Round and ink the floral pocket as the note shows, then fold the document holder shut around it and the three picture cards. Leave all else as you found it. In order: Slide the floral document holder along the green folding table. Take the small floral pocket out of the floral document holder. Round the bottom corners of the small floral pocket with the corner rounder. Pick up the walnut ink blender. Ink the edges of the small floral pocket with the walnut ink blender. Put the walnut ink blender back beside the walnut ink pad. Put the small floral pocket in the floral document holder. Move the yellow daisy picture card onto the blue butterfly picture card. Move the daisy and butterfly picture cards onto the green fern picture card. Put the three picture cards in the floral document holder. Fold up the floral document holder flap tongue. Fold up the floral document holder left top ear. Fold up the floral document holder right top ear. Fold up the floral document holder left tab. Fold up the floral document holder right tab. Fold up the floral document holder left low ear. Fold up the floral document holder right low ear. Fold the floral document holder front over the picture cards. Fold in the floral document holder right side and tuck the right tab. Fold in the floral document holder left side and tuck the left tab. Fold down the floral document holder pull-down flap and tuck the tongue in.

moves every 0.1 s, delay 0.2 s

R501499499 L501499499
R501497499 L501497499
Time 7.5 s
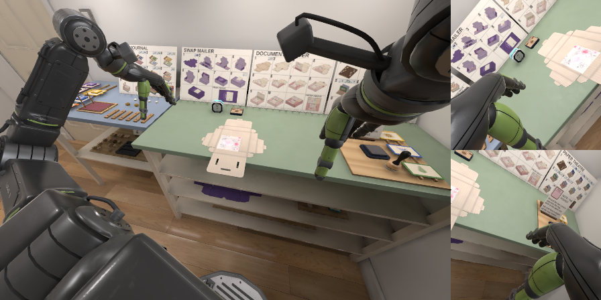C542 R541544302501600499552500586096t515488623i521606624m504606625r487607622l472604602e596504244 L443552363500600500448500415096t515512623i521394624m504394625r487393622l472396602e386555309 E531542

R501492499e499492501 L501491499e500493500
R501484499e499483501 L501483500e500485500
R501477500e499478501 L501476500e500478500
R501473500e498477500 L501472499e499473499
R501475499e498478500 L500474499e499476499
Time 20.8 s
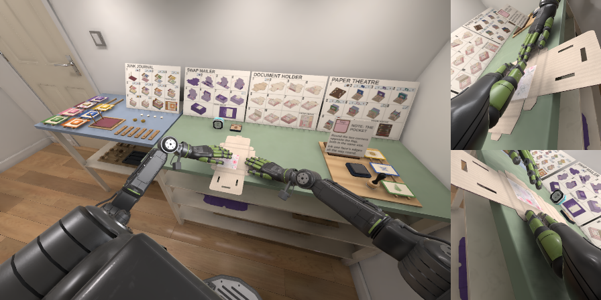C542 R537639355480595524436468570032t556604574i527645595m505656599r483647596l460623585e593582260 L482627367528596508408530476029t555396575i527357597m504346602r483355598l460377585e412610298 E531542

R520505491m499494507 L517499493
R513505493r500496504 L510498496
Ri500496505m499494507
Ri500496505 L500499499
Rm499494507
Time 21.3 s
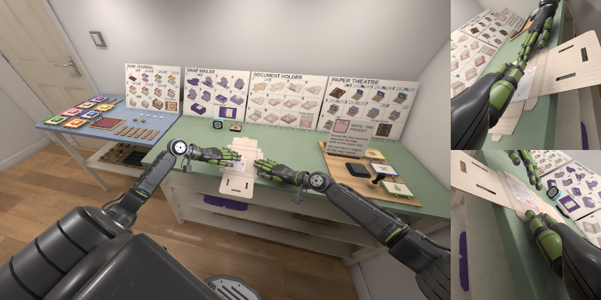C542 R545638353479595524436468570031t556604574i526644596m504655600r483645597l460623585e597583257 L490627365528596508408529476029t555396575i527357597m504346602r483355598l460377585e414612299 E531542

R504506497i500495505 L502499498
R511506494r499496504 L509499496
R519506491 L516499494
R525506489e510497491 L522499492
R528506488i499495505m499494506e510497490 L525498491
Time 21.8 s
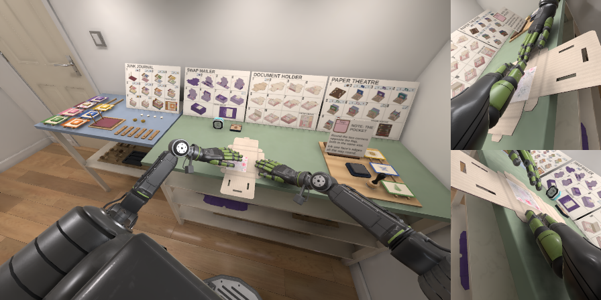C542 R548638351479595525436468570030t556604574i527643596m505655601r483645597l460623585e599583255 L493627363528596508408529476029t555396575i527357597m504346602r483355598l460378585e416612299 E531542

R530506487e510499488 L527498491500501500500
R531507487497501499500i499495505m499493507r499497504e510500487 L528499490
R533507486i500495506m499492507 L529499489
R534506485497501498500m499492508 L530499489
R534506485 L531498489
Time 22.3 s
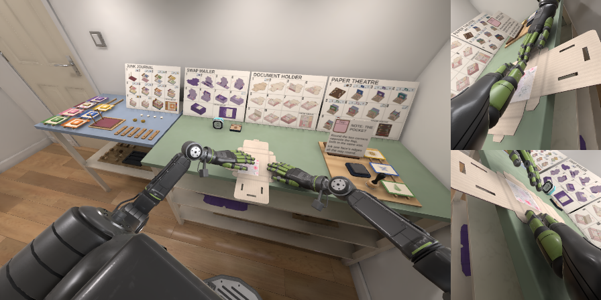C542 R562638346479595525436467570029t556604574i527643597m504654601r482645598l460623585e604584248 L507627359528596508407529477029t555396575i527357597m504346602r483355598l460378585e423615301 E531542

R534507485i499496505m499492508r500498502 L531499489e523507501
R534507486m499491509 L530499489501501500500e523507500
R533507486496502498500i499496504 L529499489
R530507486i499494506r499498502 L527499490
R529507487i499495505 L525498491
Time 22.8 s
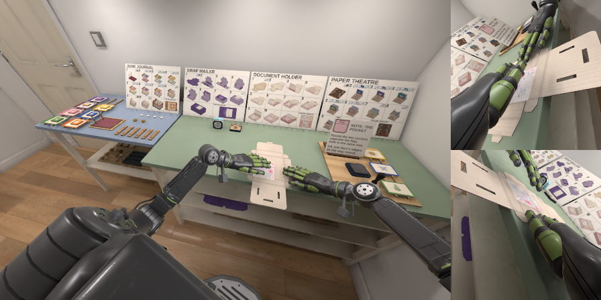C541 R578638341479595525437468570029t556604574i527643597m504653601r483644598l460623585e608584241 L523627353528596508407529478029t555396575i527357597m504346602r483355598l460377585e435619302 E531542

R526507488i499496504 L522499492
R523507489497501498500 L519499493
R515507492m499491510r499498502 L511499495
hold
Rm499492509
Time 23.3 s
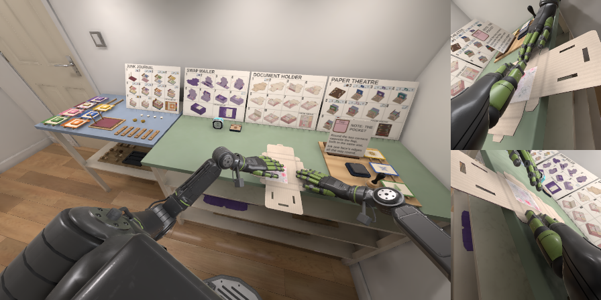C541 R588638337479594526437467571029t556604574i527643597m504653602r482644598l460623585e609585237 L533627350528596508407529477029t555396575i527357597m504346602r483355598l460377585e442620302 E531542

R503506497r499498501
Ri500497504r499499501 L499501500
L492508499500498500500
L485515499500496500500
Ri499496504r500498502 L486518498500496500500
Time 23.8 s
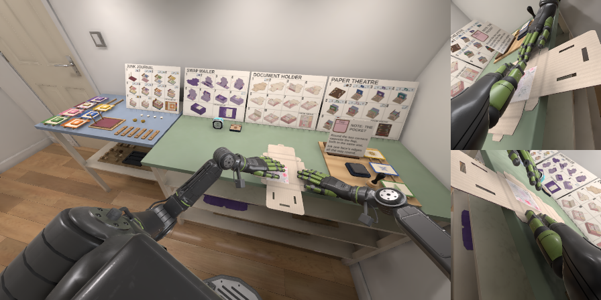C541 R589638337480595525437467571030t556604574i527644597m505654601r482645597l460623585e609585237 L532629350528596508407529477029t555396575i527357597m504346602r483355598l460377585e441620301 E531542

Ri499495505 L492517499
Ri499495504r500499502 L497515500500499500500
Ri499497503m498492508r500498502 L499512500
Ri499497503r500499502 L500507499
Ri499497504r500499501 L499505499
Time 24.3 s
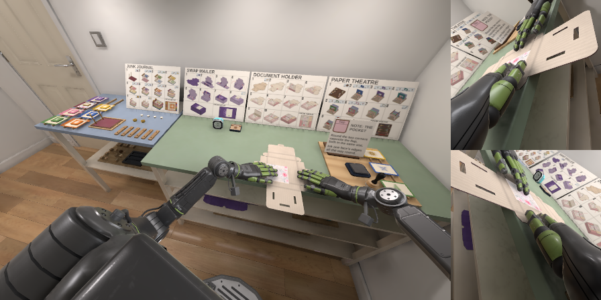C541 R589638337480595525437468571029t556604574i527643597m505654602r482644598l460623585e610585237 L528637350529595510409530473031t555396575i527356596m504345600r483354597l460377585e437622296 E531542

Ri499497503m498491509 Li500501502m500503503
Rr501497502 L500503499m500504504
Rr501499501 L499503500i500502503m500505505
L493503501r500502503
Ri499496504 L486503503i500503503m500505506r499503503
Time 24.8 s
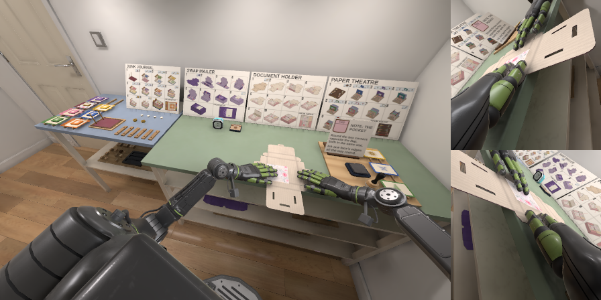C541 R589638337480595525437468571029t556604574i527643597m504654602r482644598l460623585e610585237 L528637350530595510409531473031t555396575i527355595m504344599r483354596l460377585e436622296 E531542

L480503504i500503504m500506507r499503503e488498498
Ri499497504 L477503504r499503503
L478504504
Ri499496505 L481504504m499506507
Ri500497504m498490509 L488504502
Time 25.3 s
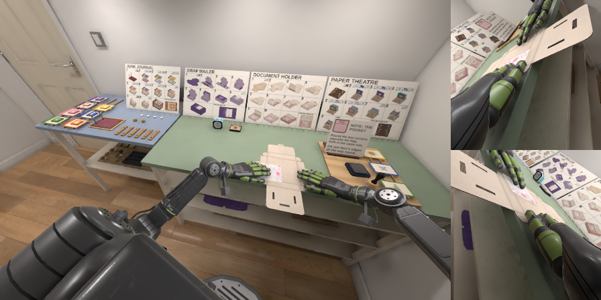C541 R589638337480595525437468571029t556604574i526643597m504654601r482645598l460623585e610585237 L519637352530595510409532474031t555396575i527356596m505345600r483355597l460377585e429621295 E531542

hold
Ri500497503 L498504500i499503503m499507508
Rm499490510
Rm499489511 L497504500i499503503
L488504503i499503503m499508508
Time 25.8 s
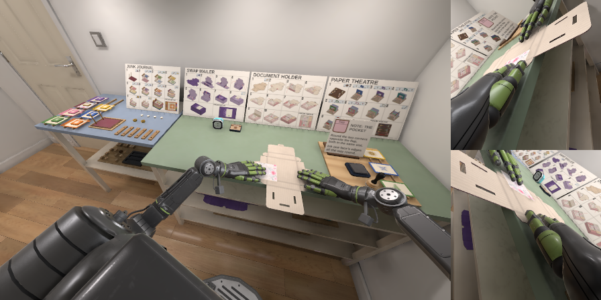C541 R589638337480595525437468571029t556604574i527643597m504653602r482645598l460623585e609585237 L517637353530595510409532474030t555396575i527356597m505345601r482355597l460377585e427620294 E531542

Rm499490511r500499500 L478505505
Ri499497503 L473505506
Rm499490510 L472505506m499508508
Rm499490510r500498502 L472505506498501503500
Rm499491509r500500501 L472505506498503503500
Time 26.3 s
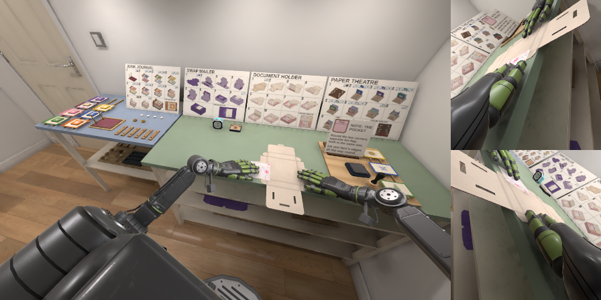C541 R589638337480595525437467571029t556604574i527643597m504653602r483644597l460623585e610585237 L507637355530595511409532474030t555396575i527357597m505346601r482356598l460377585e420618294 E531542

Rm499490509r500501500 L471505508498506503500m498508509e486490504
L471505508498509503500m498509509
Ri499498502 L472505508498511503500m498508509r500501501
Rm499490510 L473505508499512503500
Ri500498502 L474505508499513503500i501502503m499509509r501500501
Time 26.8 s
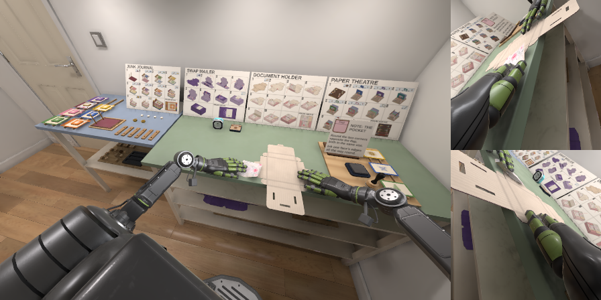C541 R589638337480595525437468571029t556604574i527643597m504653602r482645597l460623585e610585237 L493637359531595506406532486030t555396575i526357597m504346601r481356598l460377585e412613296 E531542

Ri500498503 L476505508498514503500
L477505508498515503500m499510510
L479505508499515504500i501503503r501499499
Ri500498502 L480505507499514504500r501499498
R502504498 L482505506499514504500
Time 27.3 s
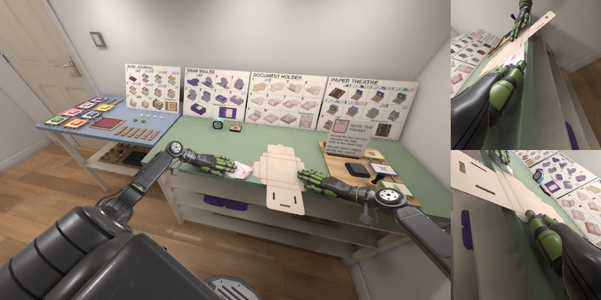C541 R589638337480595525437468571029t556604574i527643597m504653602r483645597l460623585e610585237 L481637363532595499406532510030t555396575i526356597m504346601r482355598l460377585e411607303 E531542

R502493498e506487501 L483505506500513503500m500510511r500499498
R502479497 L485505505500513504500i502504503
R501463496497502499500i499500500 L488505504500511504500m500511511r500499498
R501453494497505499500i500501498m500501499 L491505503500509504500r500499498
R502453487496514499500i500502498m501508493 L493505500500506504500m501511511r500499497
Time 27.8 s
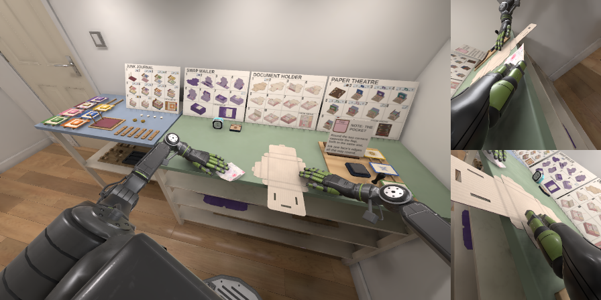C542 R589630335481595523438470572024t556604574i527642599m503644611r483645597l460623585e613578235 L473637367532594492410533530030t555396575i527357596m503346601r482355598l460377585e414602311 E531542

R502460479494521500500m501509491e521458469 L496503498i501503504m501511511r500499497
R502467474494525500500e518453469 L497493498r500499496
R502471474494525500500 L498482498i501503504m502511511r500498495
R502473475493525501500m500501499 L499476499i500500501r500498496
R502473475493526501500 L501475499i499497497m501500500r500500501
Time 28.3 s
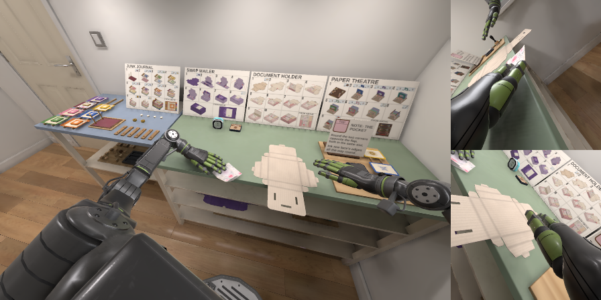C542 R591610325491598519468479592029t556604574i526644597m504653602r483645597l460623585e622557221 L471633367529595490411531534024t555396575i528360600m504354609r482355596l460377585e414600314 E531542

R503473474493527501500 L501471499500496501500m500493493r500502504
R504472474493528500500 L500464499500490501500m499492492r500502503
R504471473493528500500 L499459499500487500500i500499499m499493493
R504471473493528500500 L500459499500487500500
R504472473492528500500 L500471499500491500500
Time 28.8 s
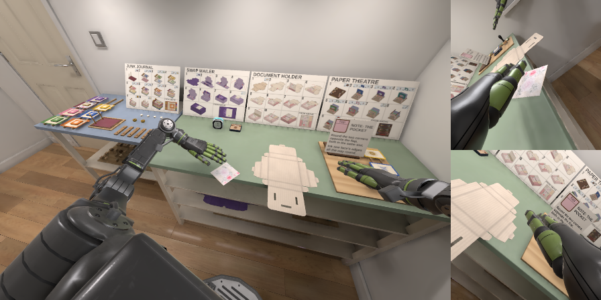C542 R593596311498599510517490598029t556604574i526644597m504653602r483645597l460623585e623547212 L471617367528596493407529524029t555396575i527357597m504348604r482355597l460377585e409596313 E531542

R504472474492527500500 L500487499500496500500
R503481482494519500500
R501491492497509500500
R500498497498502500500
hold
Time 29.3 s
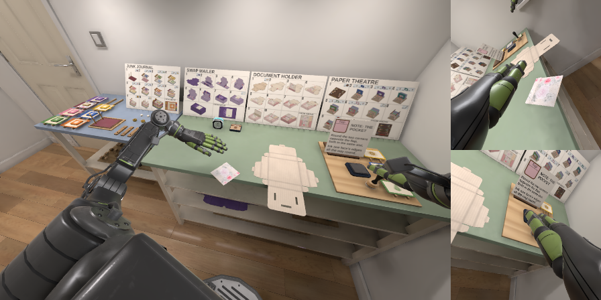C542 R595585300500600501553499585029t556604574i526644597m504653602r483645597l460623585e623541213 L472609367529596496406529516030t555396575i527357597m504347602r482355597l460377585e407595312 E531542

hold
hold
hold
R500500499
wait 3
Rt501499500i500499501l500502498
Rt514488507i500493508m500496504r500496504
Rt523461524i499486514m501485512r501472519l501489510
Rt509432541i498471523m502468520r504421515l508449521
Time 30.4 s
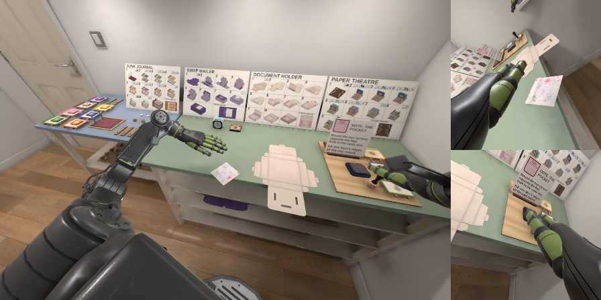C542 R595585300500600500552500585030t556603574i526643598m504653602r483645598l460624584e623541213 L472609367529596496406529516030t555396575i527357597m504347602r482355597l460377585e407595312 E531542

Rt471413543i498470519m502464518r507403477l517421498
Rt441419526m501469510r506430450l516432466
Rt449450509i499490504r503474455l518469457
Rt471475498r501497481l507496476
Rt490491497r500500495l501500493
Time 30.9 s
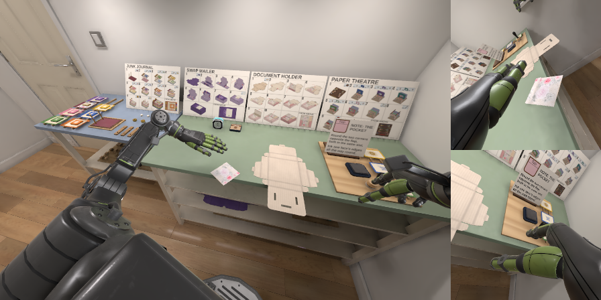C542 R595585300500600500552500585090t534503626i524605625m506610625r490541577l477540575e623541213 L472609367529596496406529516030t555396575i527357597m504347602r482355597l460377585e407595312 E531542

Rt496496499r500500498l501501497 B500501501
Rl500500498 B501506503
B503514508
B505524513
R496499502 B507533518
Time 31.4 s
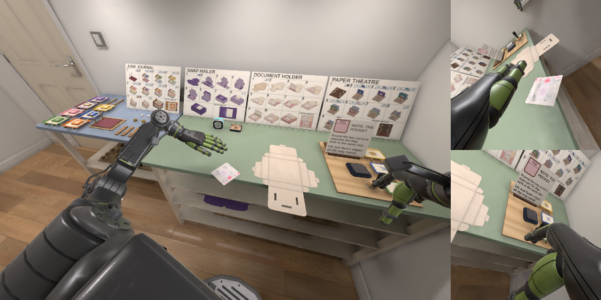C541 R595586301500600500552500585096t516488623i523602626m506606625r490540566l479539560e621541215 L471609367529596496406529516030t555396575i527357597m504347602r482355597l460377585e405595314 E531542

B508541523
B509548527
B510553530
B510558532
B511561534
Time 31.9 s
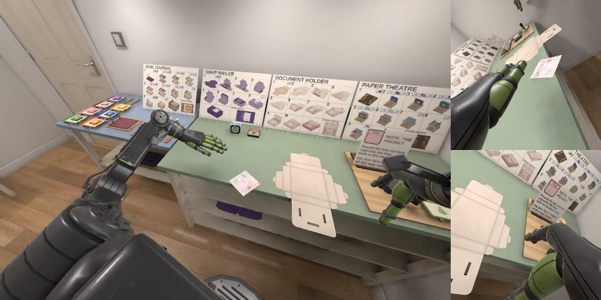C541 R595586301500600500552500585096t515488623i523602626m506606625r490540566l478539559e620541217 L471609367529596496406529516030t555396575i527357597m504347602r482355597l460377585e403595314 E531542

B511563535
B511564536
B511563536
B511561534
B510557532
